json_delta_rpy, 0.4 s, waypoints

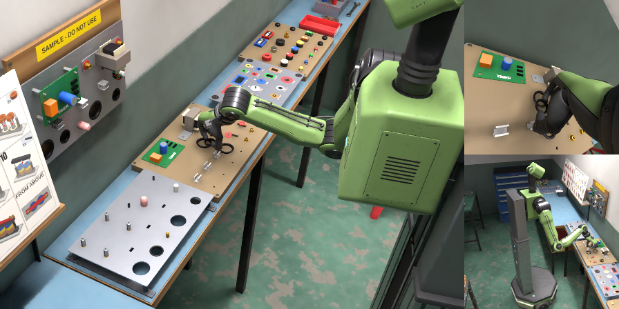R 459 -366 25, -6 -2 -100, 69 -73 -3, 15, tips 16 25 106, 17 66 108, 6 43 70, -10 41 62. Base. Camera 240 863 1011, 10 -77 -63, -98 -19 8

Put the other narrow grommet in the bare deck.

{"arm": {"position": {"x": -6.8, "y": 116.0, "z": 10.0}, "rotation": {"roll": 0.2, "pitch": 0.6, "yaw": 29.6}, "grip": 0.14, "thumb": {"thumb_x": -0.2, "thumb_y": 0.4, "thumb_z": -0.3}, "index": {"index_x": 0.4, "index_y": -1.9, "index_z": -1.3}, "middle": {"middle_x": 0.0, "middle_y": 0.0, "middle_z": 0.2}, "ring": {"ring_x": 0.0, "ring_y": 0.0, "ring_z": 0.1}}}
